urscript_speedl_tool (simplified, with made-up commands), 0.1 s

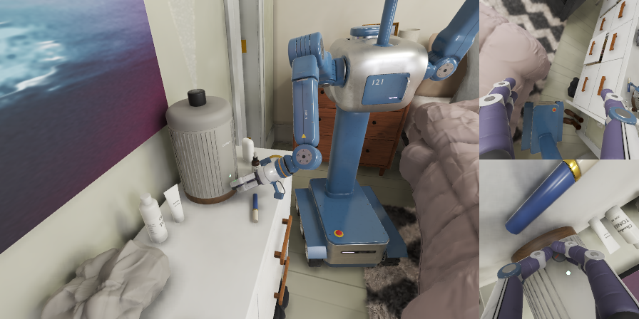R -39 497 621, -86 50 15, -40 -46 -79, 8, tips 0 -18 145, 12 -3 142, -12 18 146. L 738 247 568, -33 88 -35, -94 -35 2, 126, tips 0 75 145, 12 -74 147, -12 -74 147. Camera 1368, -4 54 84, 100 7 0

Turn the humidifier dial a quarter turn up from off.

right: speedl(in_tool([0.000, 0.000, 0.000, -0.30, 0.03, 0.39]), a=5)
right: rq_move(255)
right: set_thumb([0.000, 0.000, 0.000])
right: set_index([0.000, 0.000, 0.000])
right: set_middle([0.000, 0.000, 0.000])
left: speedl(in_tool([0.000, 0.000, 0.000, 0.00, 0.00, 0.00]), a=5)
left: rq_move(0)
left: set_thumb([0.000, 0.000, 0.000])
left: set_index([0.000, 0.000, 0.000])
left: set_middle([0.000, 0.000, 0.000])
